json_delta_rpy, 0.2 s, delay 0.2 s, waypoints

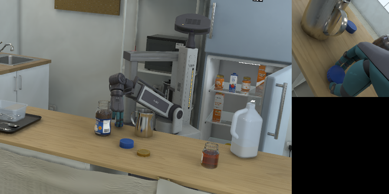R 318 -440 23, 0 1 -100, 95 -33 0, 35, tips 15 18 122, 24 69 123, 6 68 123, -8 30 73, -17 31 64. Camera 2077 -1174 670, -87 43 -25, 43 90 8

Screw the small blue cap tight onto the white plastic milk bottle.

{"arm": {"position": {"x": -0.2, "y": 0.3, "z": 37.0}, "rotation": {"roll": 0.0, "pitch": -0.8, "yaw": 0.0}, "grip": 0.22, "thumb": {"thumb_x": 1.2, "thumb_y": 17.9, "thumb_z": -4.0}, "index": {"index_x": -1.3, "index_y": -9.4, "index_z": -1.7}, "middle": {"middle_x": -0.1, "middle_y": -9.6, "middle_z": -3.0}, "ring": {"ring_x": 0.1, "ring_y": -1.6, "ring_z": -6.1}, "little": {"little_x": 1.0, "little_y": -0.7, "little_z": -5.2}}}
